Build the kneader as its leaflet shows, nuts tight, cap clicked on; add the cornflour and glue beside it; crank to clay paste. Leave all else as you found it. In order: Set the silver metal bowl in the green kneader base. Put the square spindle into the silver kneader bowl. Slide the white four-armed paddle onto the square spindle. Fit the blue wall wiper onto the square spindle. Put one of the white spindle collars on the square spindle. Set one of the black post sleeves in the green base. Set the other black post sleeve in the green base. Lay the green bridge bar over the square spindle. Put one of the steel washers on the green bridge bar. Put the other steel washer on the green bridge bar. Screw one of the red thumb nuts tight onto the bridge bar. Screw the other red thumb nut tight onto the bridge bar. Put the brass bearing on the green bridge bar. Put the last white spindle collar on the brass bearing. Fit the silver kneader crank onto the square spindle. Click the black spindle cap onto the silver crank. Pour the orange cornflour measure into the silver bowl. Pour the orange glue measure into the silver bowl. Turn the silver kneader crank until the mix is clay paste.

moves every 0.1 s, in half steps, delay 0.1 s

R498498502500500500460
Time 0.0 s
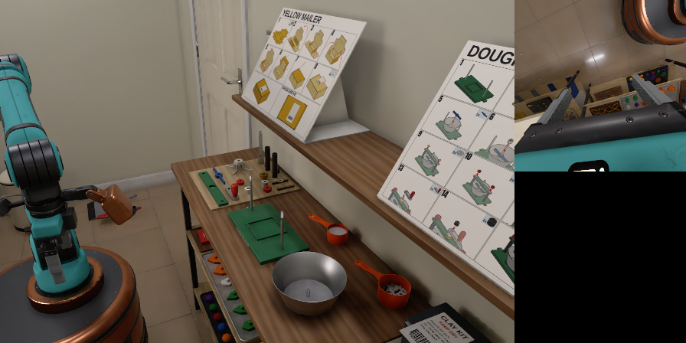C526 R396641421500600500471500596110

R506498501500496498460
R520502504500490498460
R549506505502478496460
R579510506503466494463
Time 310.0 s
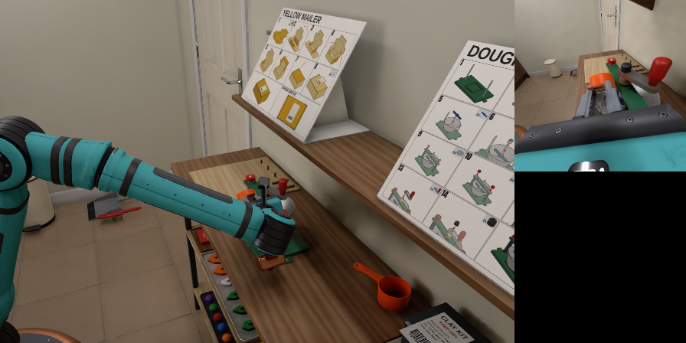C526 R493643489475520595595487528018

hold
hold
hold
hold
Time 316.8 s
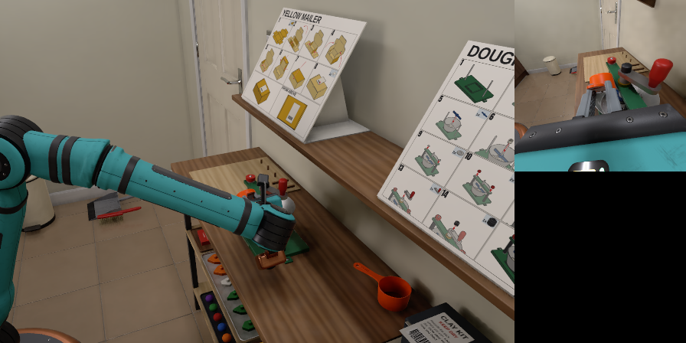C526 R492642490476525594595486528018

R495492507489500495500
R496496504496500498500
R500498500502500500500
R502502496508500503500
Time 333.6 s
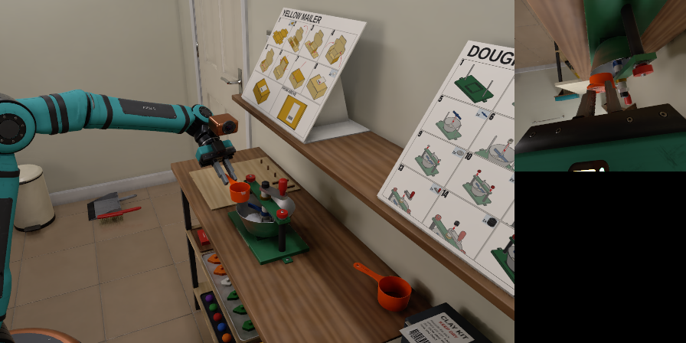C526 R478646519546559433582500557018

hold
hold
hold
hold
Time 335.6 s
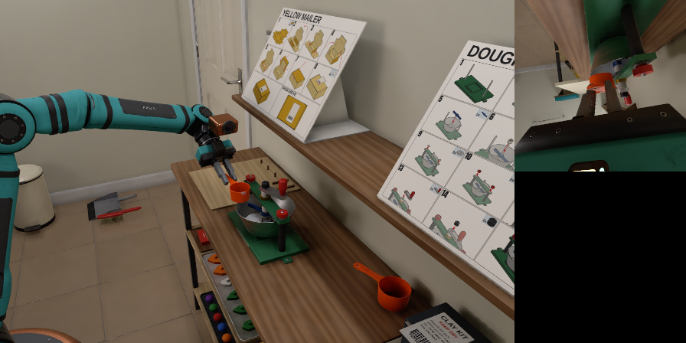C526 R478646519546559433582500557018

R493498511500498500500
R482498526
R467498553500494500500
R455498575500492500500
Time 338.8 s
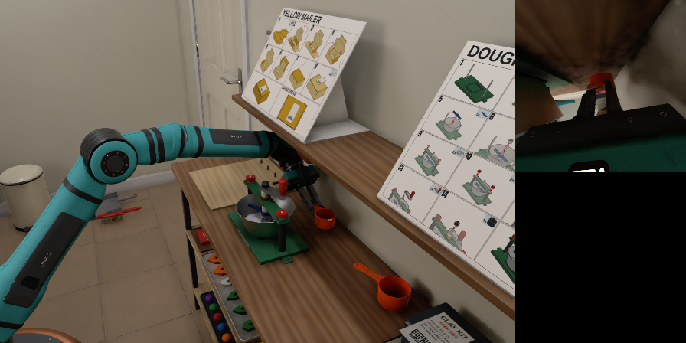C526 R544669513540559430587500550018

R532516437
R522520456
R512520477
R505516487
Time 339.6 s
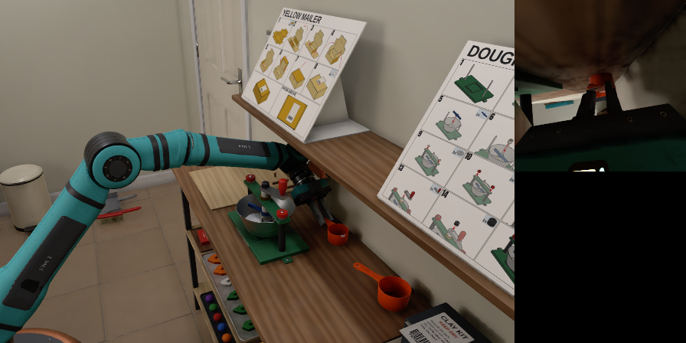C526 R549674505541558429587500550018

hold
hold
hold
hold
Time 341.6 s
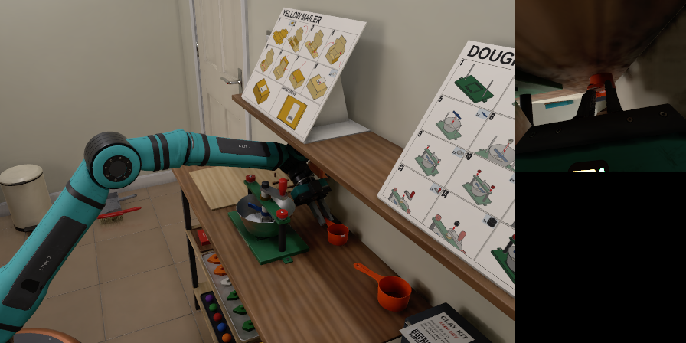C526 R549674505541558429587500550018

hold
hold
hold
hold
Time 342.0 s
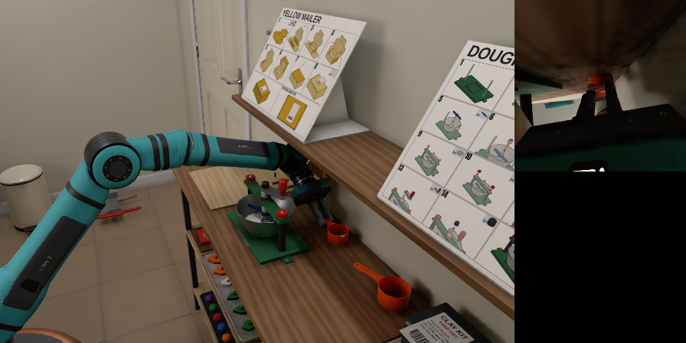C526 R549674505541558429587500550018

hold
hold
hold
hold
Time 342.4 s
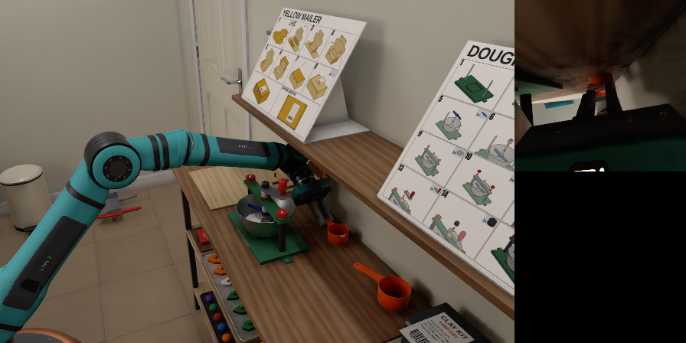C526 R549674505541558429587500550018

hold
hold
hold
hold
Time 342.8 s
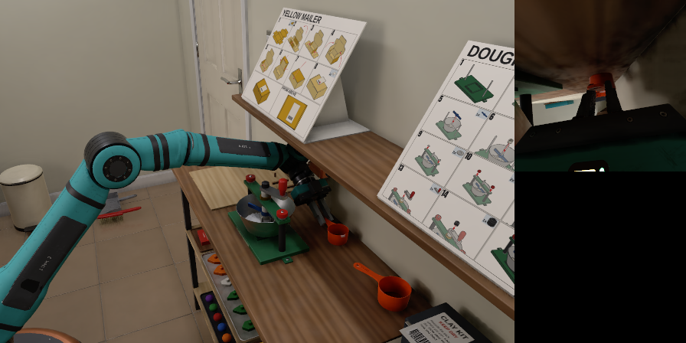C526 R549674505541558429587500550018

hold
hold
hold
hold
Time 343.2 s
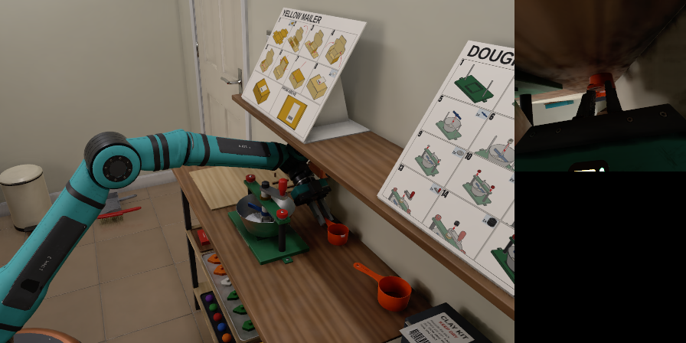C526 R549674505541558429587500550018

hold
hold
hold
hold
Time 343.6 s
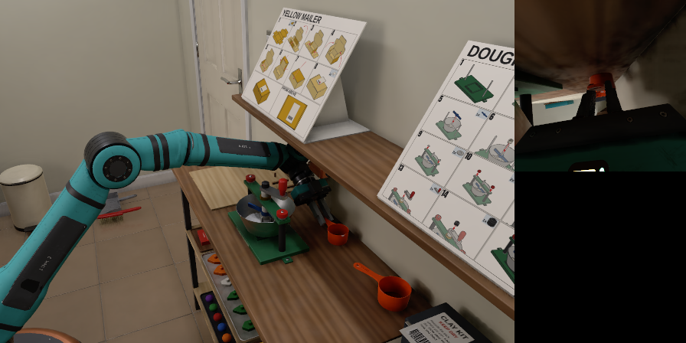C526 R549674505541558429587500550018

hold
hold
hold
hold
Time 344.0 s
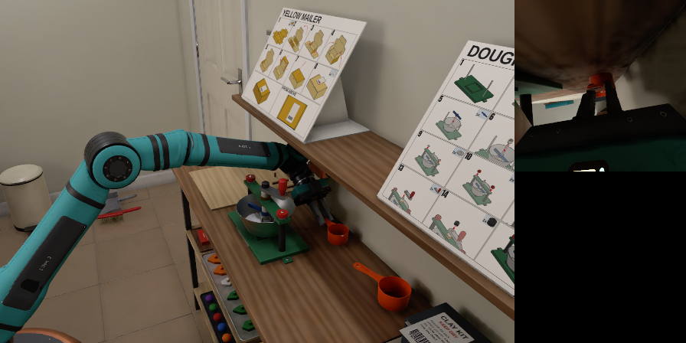C526 R549674505541558429587500550018

hold
hold
hold
hold
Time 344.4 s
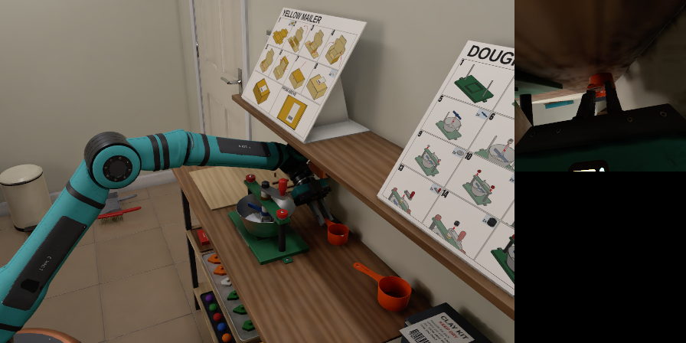C526 R549674505541558429587500550018

hold
hold
hold
hold
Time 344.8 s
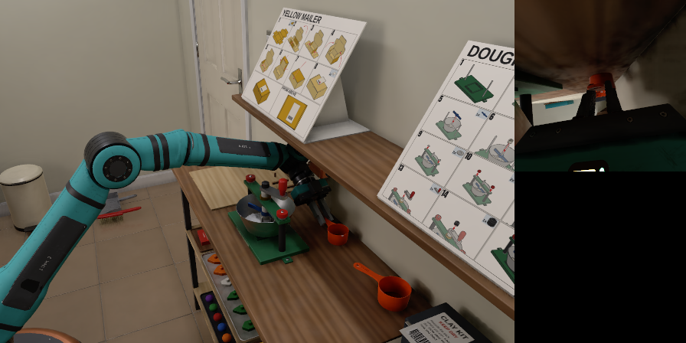C526 R549674505541558429587500550018

hold
hold
hold
hold
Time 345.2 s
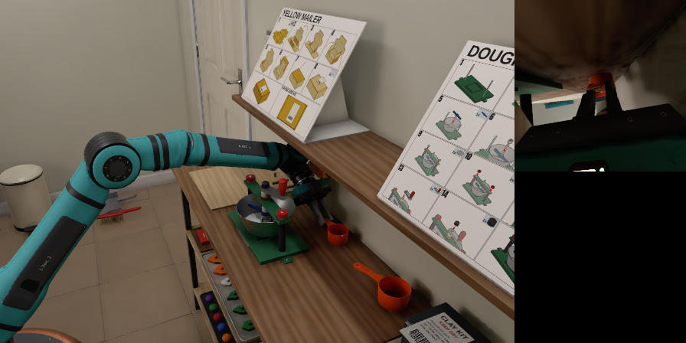C526 R549674505541558429587500550018

hold
hold
hold
hold
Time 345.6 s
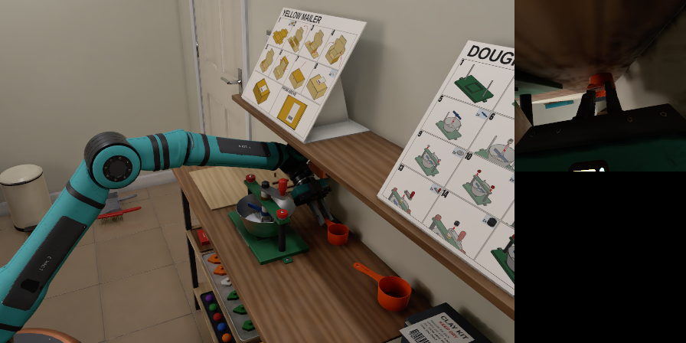C526 R549674505541558429587500550018

hold
hold
hold
hold
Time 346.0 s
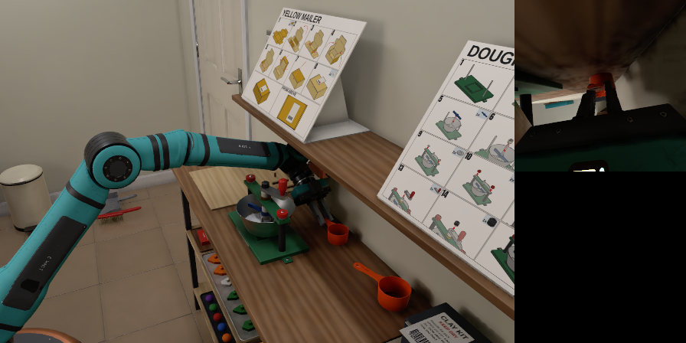C526 R549674505541558429587500550018

hold
hold
hold
hold
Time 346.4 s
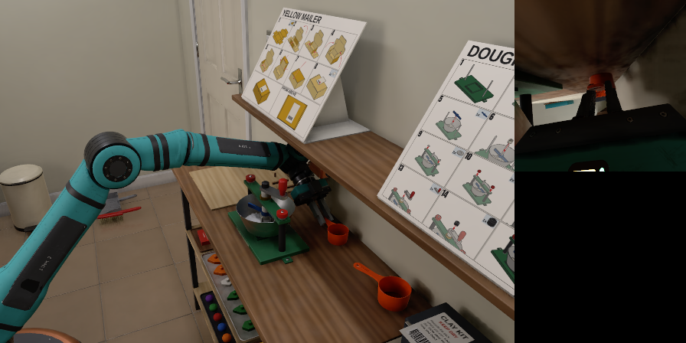C526 R549674505541558429587500550018

hold
hold
hold
hold
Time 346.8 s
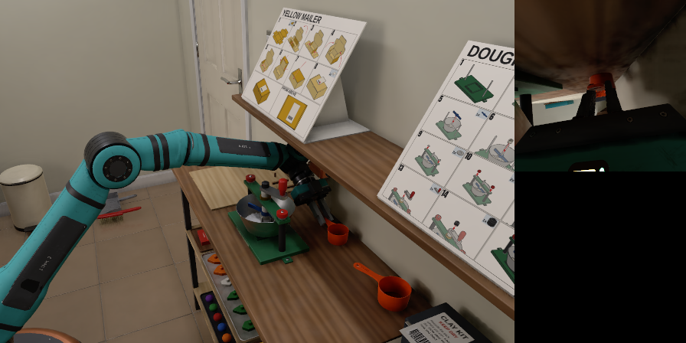C526 R549674505541558429587500550018

hold
hold
hold
hold
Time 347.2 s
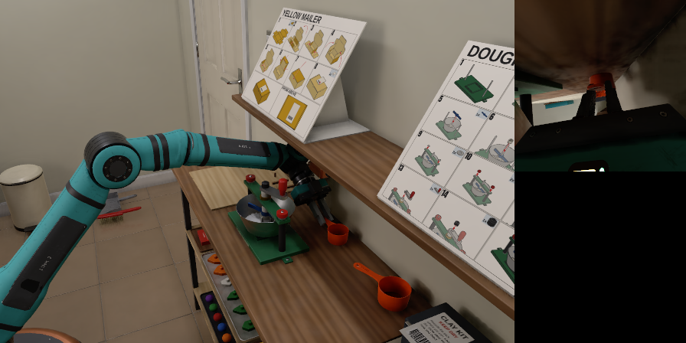C526 R549674505541558429587500550018

hold
hold
hold
hold
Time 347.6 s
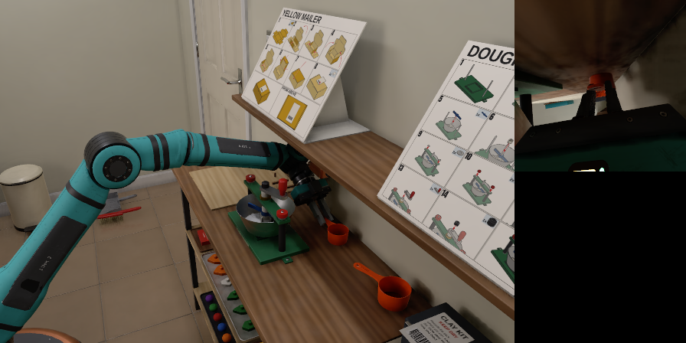C526 R549674505541558429587500550018

hold
hold
hold
hold
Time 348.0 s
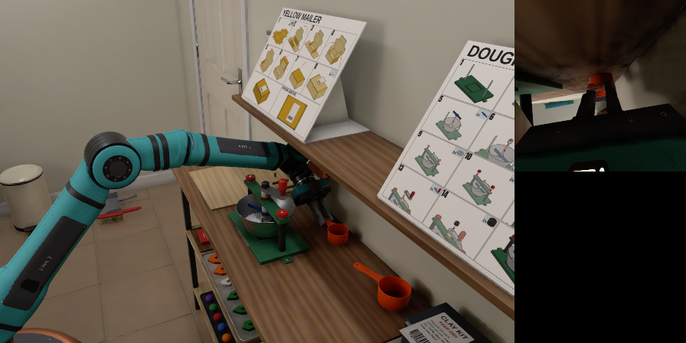C526 R549674505541558429587500550018

hold
hold
hold
hold
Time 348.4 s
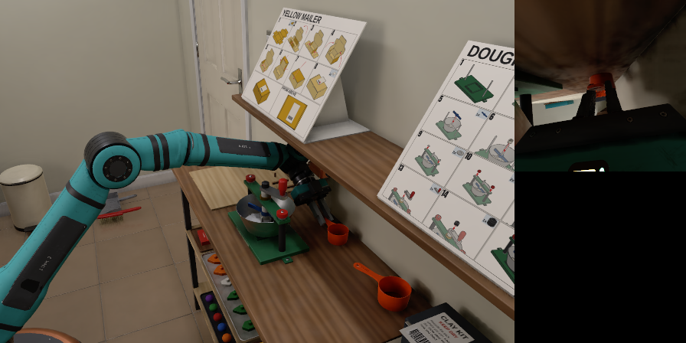C526 R549674505541558429587500550018

hold
hold
hold
hold
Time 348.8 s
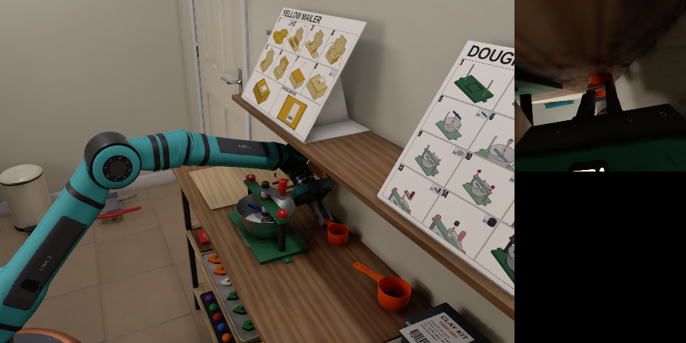C526 R549674505541558429587500550018

hold
hold
hold
hold
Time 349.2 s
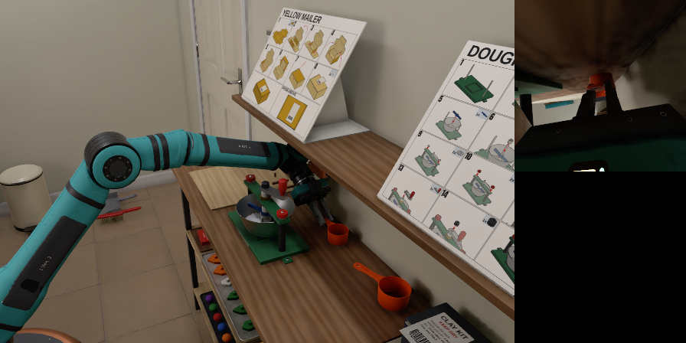C526 R549674505541558429587500550018

hold
hold
hold
hold
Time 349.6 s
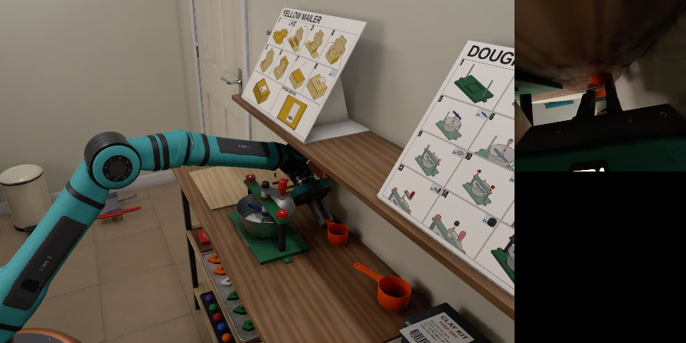C526 R549674505541558429587500550018

hold
hold
hold
hold
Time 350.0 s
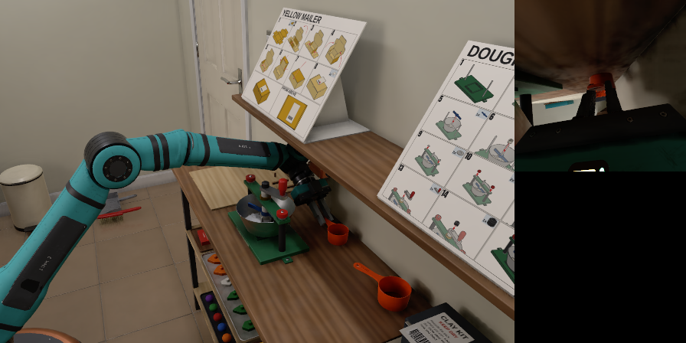C526 R549674505541558429587500550018

hold
hold
hold
hold
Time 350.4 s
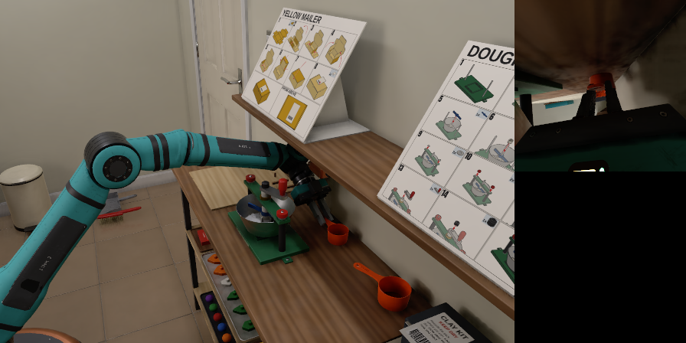C526 R549674505541558429587500550018

hold
hold
hold
hold
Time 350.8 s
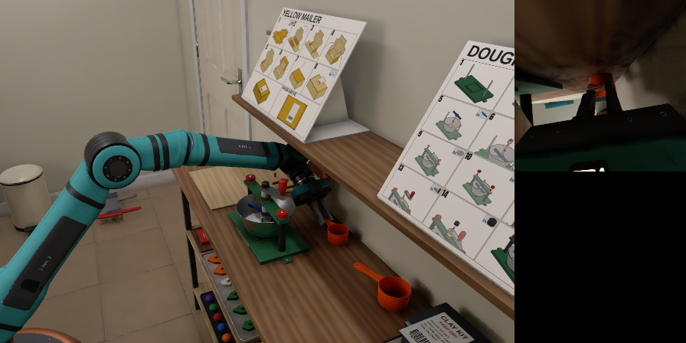C526 R549674505541558429587500550018

hold
hold
hold
hold
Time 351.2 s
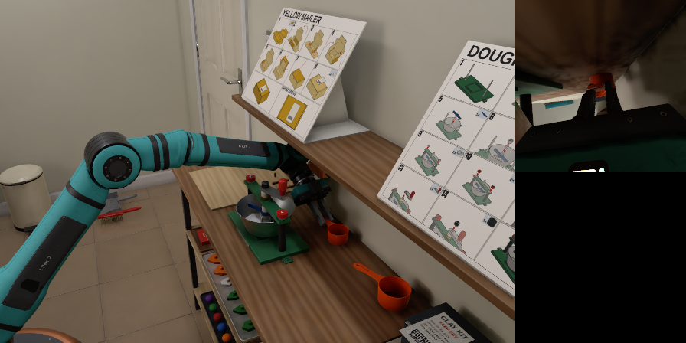C526 R549674505541558429587500550018

hold
hold
hold
R500498498500500500510
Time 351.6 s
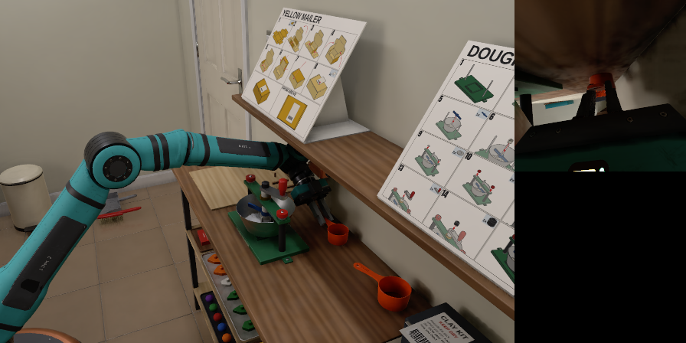C526 R549674505541558429587500550018

R500498498500500500508
hold
hold
R498496498502500500514
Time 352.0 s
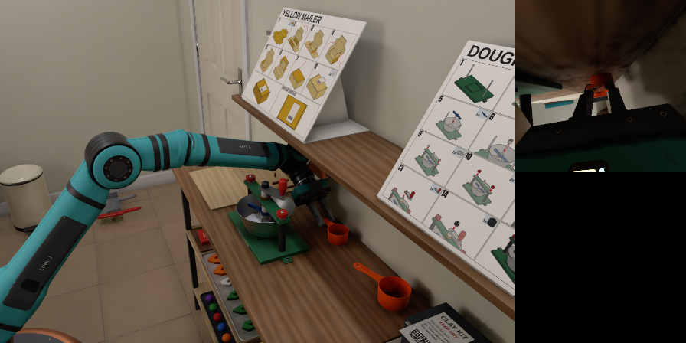C526 R549674505541558429587500550026

hold
hold
hold
hold
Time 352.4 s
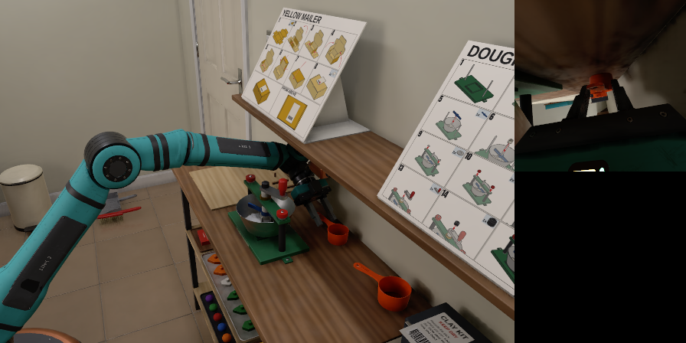C526 R549674505541558430587500550040

hold
hold
hold
hold
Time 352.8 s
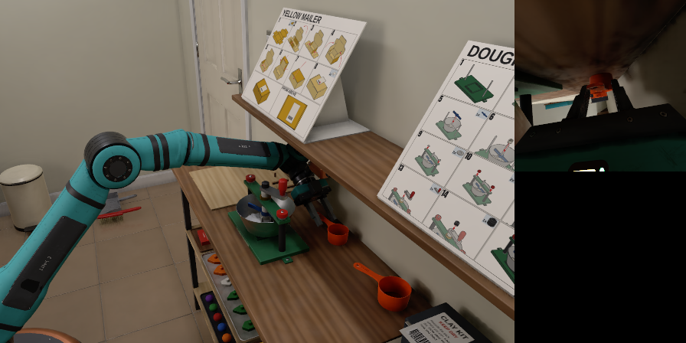C526 R549674505541558430587500550040

hold
R493484509
R486472521
R470460543500496500500
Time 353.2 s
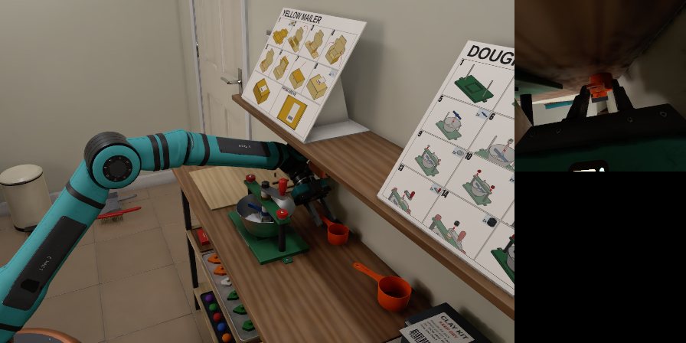C526 R548673506541558430587500550040

R454456565502494500500
R434460587506488499500
R420468602508484501500
R408476607508478503500
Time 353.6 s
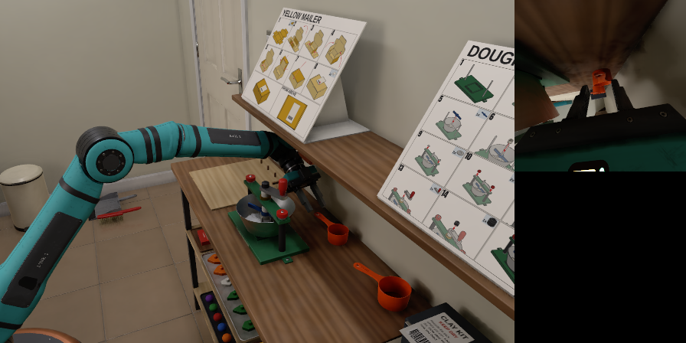C526 R539666519544560433584499555040

R400480606507474507500
R391486599503466514500
R382490588500460520500
R375494577495450527500
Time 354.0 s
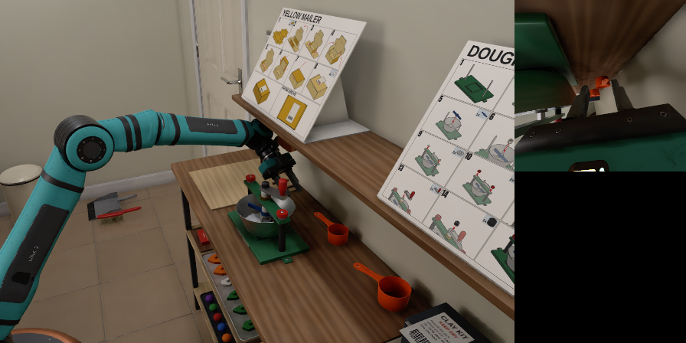C526 R521664535552564443573503569040

R370496565493444529500
R370494551489442529500
R375490534486442525500
R395488516486450521500
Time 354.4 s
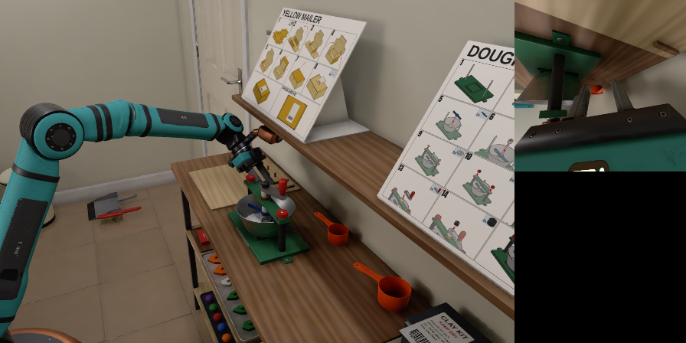C526 R500664545557569456546518587040

R418486504487458515500
R445488497491472511500
R463490494493482507500
R469488491493484507500
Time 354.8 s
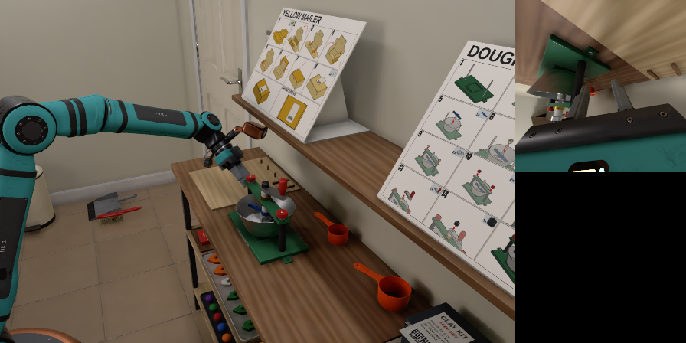C526 R489662545560570463526527593040

R464486485491478507500
R453476476483464510500
R449468467473450515500
R458464456464440518500
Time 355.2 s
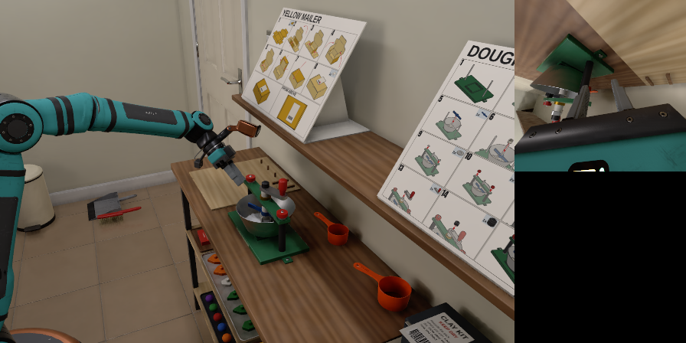C526 R482659542563570467508536593040

R469462449460434518500
R482462443456434518500
R488460441455434516500
R492458440453434515500
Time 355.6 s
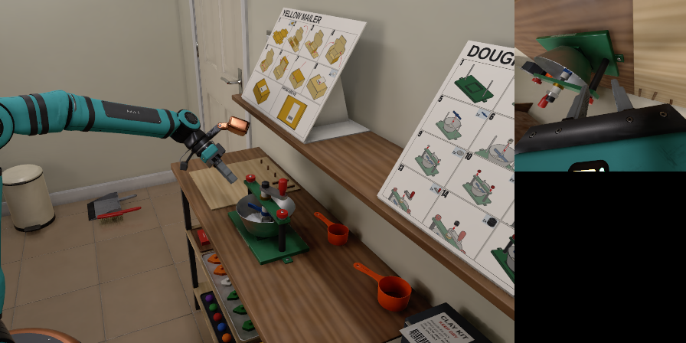C526 R479653534567569474471557577040

R494460440451434515500
R498460442451434513500
R507462445449434511500
R513464448451434509500
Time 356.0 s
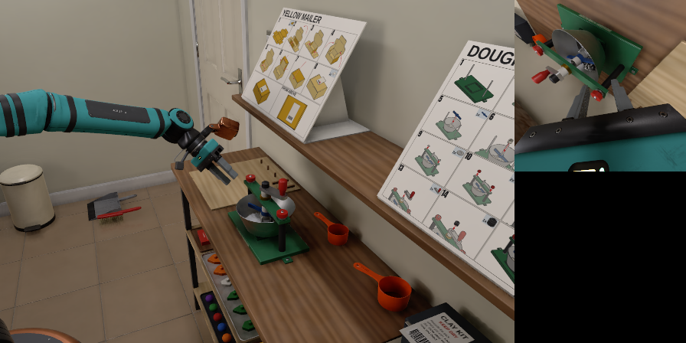C526 R479647525571568481443571541040

R521466450448436507500
R529468451448436505500
R536470454448438503500
R540472456446438501500
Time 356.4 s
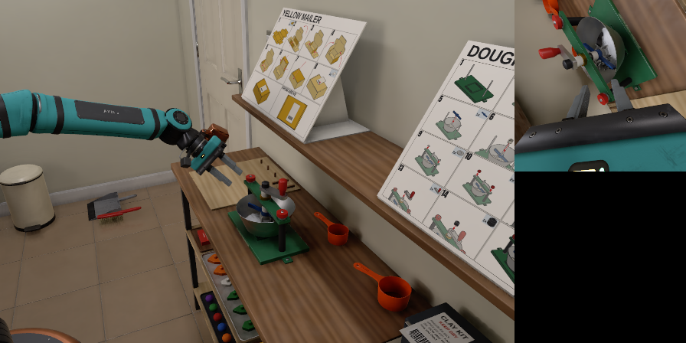C526 R483642517575566488434575496040

R544474458446438501500
R546474457444438499500
R548472457443440497500
R546472459443440496500
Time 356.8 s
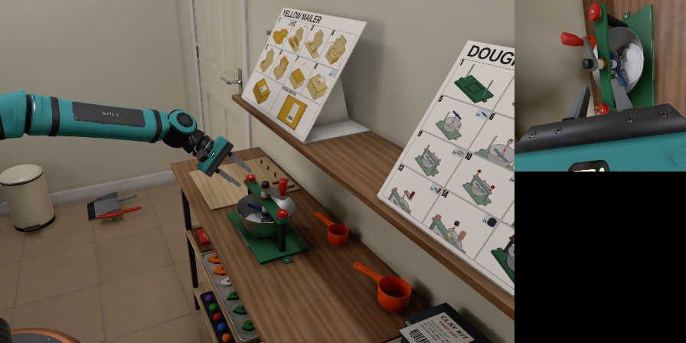C526 R491638510578563495444566450040

R546472459443440494500
R546472459443442492500
R546472457441442490500
R546472459441444490500
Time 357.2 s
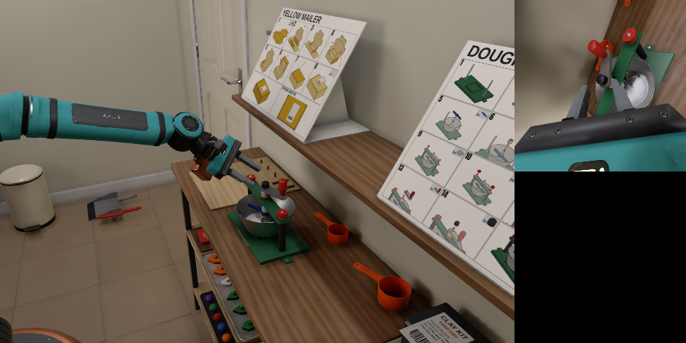C526 R499634504581558502470546416040

R546472459441446488500
R544472461442448486500
R543474464444452485500
R533478469455462488500
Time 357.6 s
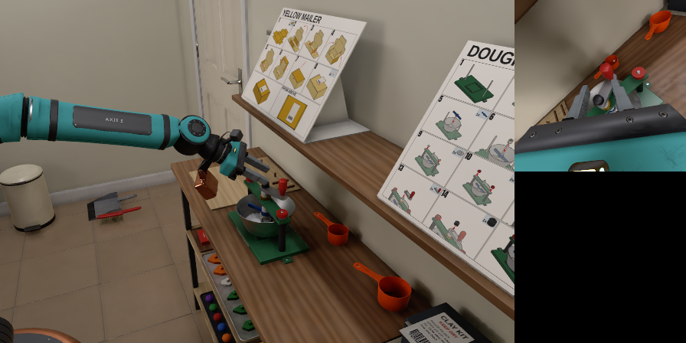C526 R507630498584554509501516401040

R524482478467474491500
R513488487481486494500
hold
hold
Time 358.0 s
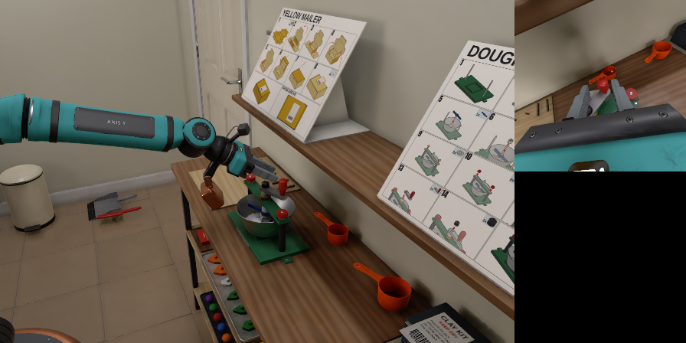C526 R510628495585552511513500401040

R498498498
R498498498500500500500
hold
hold
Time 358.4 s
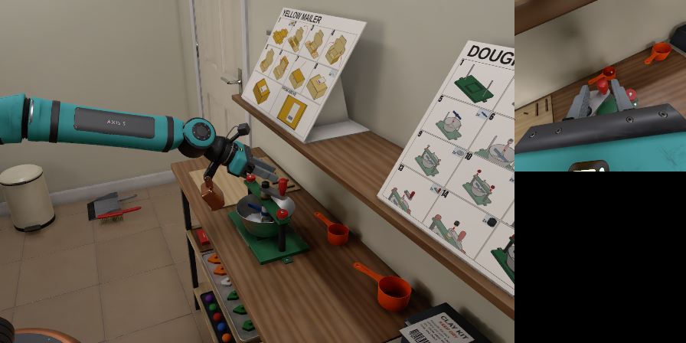C526 R510628495585552511513500401040

hold
hold
hold
R498498500
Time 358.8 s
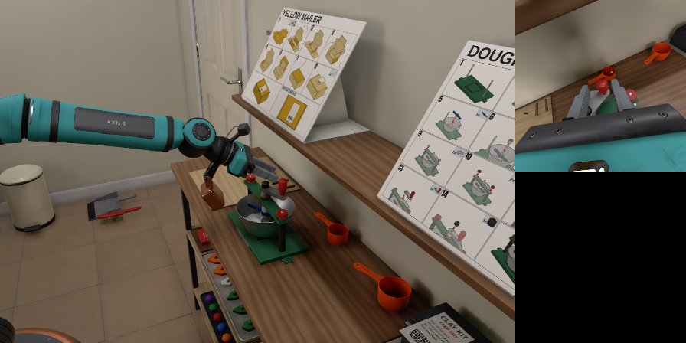C526 R510628495585552511513500401040

hold
hold
R498496500
hold
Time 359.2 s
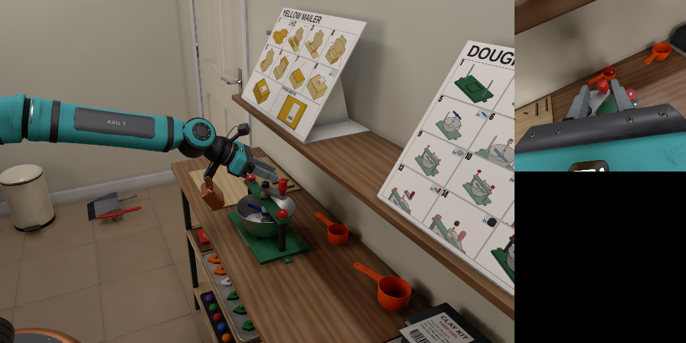C526 R510629495585552511513500401040

hold
hold
hold
hold
